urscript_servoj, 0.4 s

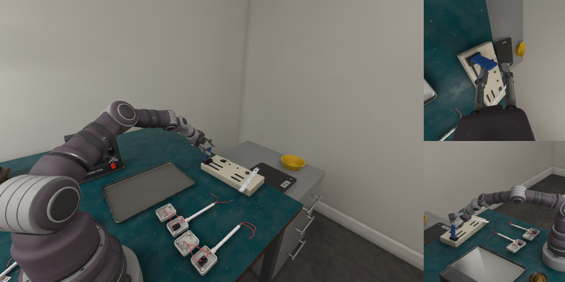R joints -45 68 -35 58 -8 19 -49, 441 188 107, 71 7 -70, 70 7 71, 28. Camera 60 -270 419, 59 69 -43, 76 -65 0
servoj([-0.7850, 1.1789, -0.6192, 1.0036, -0.1396, 0.3234, -0.8512])
rq_move(179)

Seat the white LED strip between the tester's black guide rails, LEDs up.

servoj([-0.7987, 1.2257, -0.6004, 0.8835, -0.1103, 0.4086, -0.8214])
